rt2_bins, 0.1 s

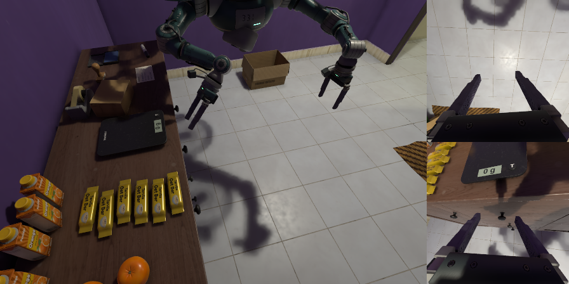R 425 -320 789, 28 -63 -73, -94 -3 -34, 80. L 396 296 731, 1 -1 -100, -99 -13 -1, 80. Camera 993 -358 1343, -62 14 -77, 24 97 -2

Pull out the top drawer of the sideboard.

0 128 128 122 128 128 128 0 128 128 121 128 128 128 0
